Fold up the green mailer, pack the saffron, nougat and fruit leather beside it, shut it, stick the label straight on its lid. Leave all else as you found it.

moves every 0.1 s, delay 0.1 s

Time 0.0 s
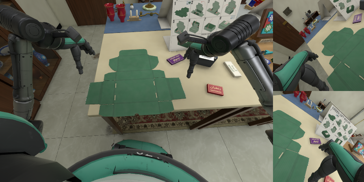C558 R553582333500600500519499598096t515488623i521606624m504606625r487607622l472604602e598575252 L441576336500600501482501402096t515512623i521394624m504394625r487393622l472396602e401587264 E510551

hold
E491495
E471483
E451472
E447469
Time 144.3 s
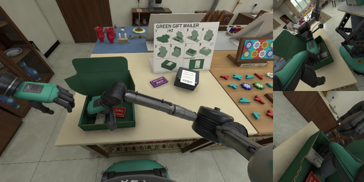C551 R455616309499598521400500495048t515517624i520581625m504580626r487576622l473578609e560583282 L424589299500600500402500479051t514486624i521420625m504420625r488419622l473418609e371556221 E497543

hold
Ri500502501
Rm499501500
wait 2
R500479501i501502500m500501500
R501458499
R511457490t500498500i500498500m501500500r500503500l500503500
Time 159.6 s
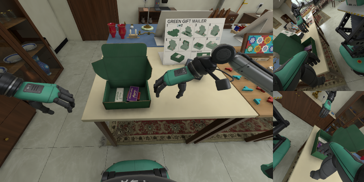C551 R532587316500600501401500514071t515504625i521590626m504590625r487590621l473592608e613559258 L424589300500600500402500479051t514486624i521420625m504420625r488419622l473418609e371556220 E497543

hold
R502501503
hold
hold
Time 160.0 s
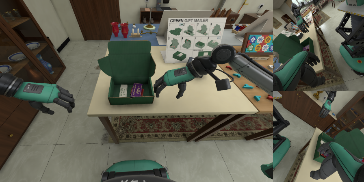C551 R532588316500600500401500514071t515504625i521590626m504590625r487590621l473592608e614559258 L424589299500600500402500479051t514486624i521420625m504420625r488419622l473418609e371556221 E497543

hold
hold
hold
hold
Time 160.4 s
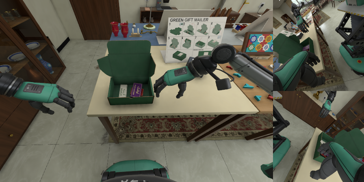C551 R532587316500600500401500514071t515504625i521590626m504590625r487590621l473592608e614559258 L424589300500600500402500479051t514486624i521420625m504420625r488419622l473418609e371556221 E497543

R504500506504497503500t500502500i500499500m500498500r500498500l500498501 L508500515505503497500
R507499511509494507500t500503500m500499500r500496500l500496501 L514499528510506493500t501499500r500501500
R509499513510494508500t500508500i499496500m500498500l500496501 L516498533512508492500i500501500m500501500
R508500513510494508500t500503500i500496500m500495500r500496500l500496500 L515499533512507492500l500501500
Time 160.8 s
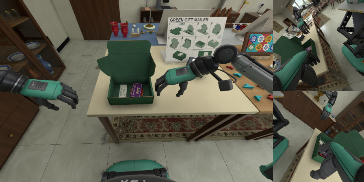C551 R534587319494599508401493508068t515506625i521589626m504589625r487587621l473589609e616558255 L428589307506599509401508485051t515486624i521420625m504420625r488420622l473418609e370550227 E497543

R508500513510493508500t500503500i500496500 L515499535512506492500t500496500i500502500r500501500
R508500513510493508500t500502500i500499500m500499500r500496500l500496500 L516499536513507492500t500499500m500501500r500501500l500501500
R508500513510494508500t500509500i500496500m500499500 L517499536513508492500
R508500513510494508500t500503500m500495500r500496500l500496500 L517500535513508492500r500501500l500501500
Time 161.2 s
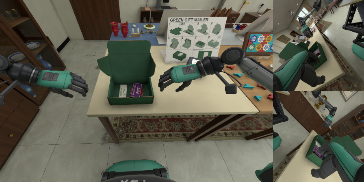C551 R537587325481596522402481497059t515511625i521585626m504585625r487583621l473584609e617559251 L434588323519595524402520498047t515484624i521422625m504421625r488421622l473419609e375562238 E497543

R509500513510493508500t500503500i500496500 L517499535513507492500m500501500
R508500513511493508500t500501500i500496500m500495500r500497500l500498500 L516499533512507493500
R503498512512494506500t500503500i500498500m500500499 L511497524514508496500
R498497510513495503500t500501500i500498500m500498500 L504494515517508500500
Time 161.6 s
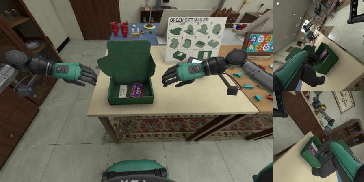C551 R540587331467588534406471483049t515515625i521579626m504579625r487579621l473581609e616562249 L442588337533587538406530513047t515484624i521422625m504422625r488421622l473419609e383571249 E497543

R492495506514496500500t500504500i500497500m500498500 L499493509518508502500
R487493504515496498500t500499500i500499500 L499493508517509502500e501501502
R485493504516497498500t500499500 L499493508517509502500
R486494505516497498500 L499493509517509502500
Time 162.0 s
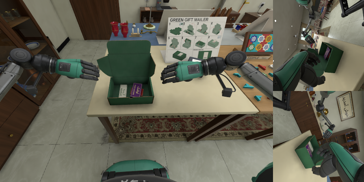C551 R535584335465578552407478470046t515516625i521577626m504577625r487578621l473581609e615564250 L442584343537574556408520534047t515484624i521422625m504422625r488421622l473419609e384572250 E497543

R486494505516497498500e499501501 L499493509517509502500
R486494504516497498500 L500493509517509503500
R486493504516497497500 L500493509517508503500
R486494505515497497500 L500494510517508502500
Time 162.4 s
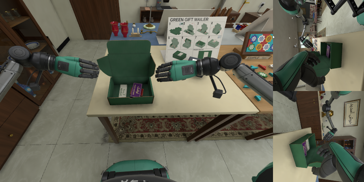C551 R529581338465565567408490462047t515516625i521578626m504577625r487578621l473581609e614565250 L442581347543560568413506549047t515484624i521422625m504422625r488421622l473419609e386574252 E497543

R486494506515498498500 L506497512511509500500
R486496509514499499500 L514501515505508500500
R487500517509503499500 L519503517502508499500
R488504525504506500500 L520504517501508499500
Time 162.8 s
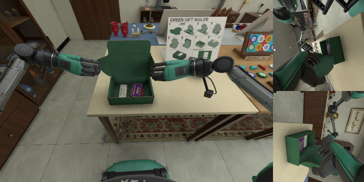C551 R523579343467553578408500461047t515516625i521578626m504577625r487578621l473581609e611569253 L447581354552552568420500560047t515484624i521422625m504422625r488421622l473419609e392575260 E497543

R488505528502508501500 L520504516501508499500
R488505528502508501500 L518503515501507500500
R492503518502506501500 L512502510501504500500t500499500
R497501506
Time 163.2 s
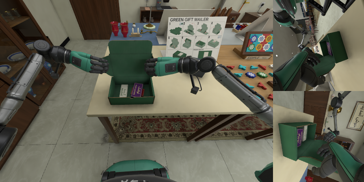C551 R519581354474550582405500470047t515516625i521578626m504577625r487578621l473581609e604574260 L455582359558550564426500568048t515485624i521422625m504422625r488421622l473419609e399575268 E497543

L501499499500500500500
hold
hold
hold
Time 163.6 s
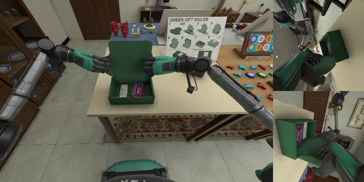C551 R519581354475550583404500471047t515516625i521578626m504577625r487578621l473581609e604574260 L455582359559550563427500568047t515484624i521422625m504422625r488421622l473419609e399575269 E497543

hold
L499500500
hold
hold
